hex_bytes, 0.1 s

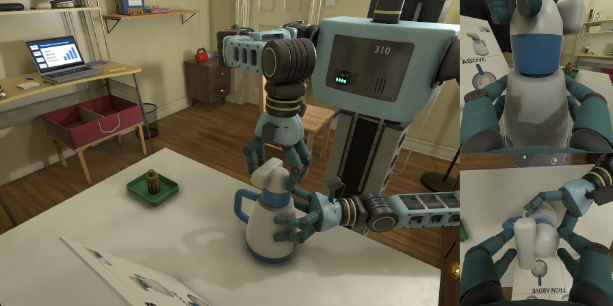R 93 321 450, 0 100 -1, 78 0 -62, 68, tips 18 -42 131, 19 43 131, -19 43 131, -19 -42 131. L 105 421 442, -100 0 0, 0 1 100, 69, tips 19 42 131, 19 -43 131, -19 -56 131, -19 56 131. Base. Camera 522, 0 52 85, 100 -1 0

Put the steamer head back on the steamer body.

8018037BB8017FC6423A48008158018007F38018007F080180080E8018008008008008008008358008008008008007F48008007F3800800800800800800
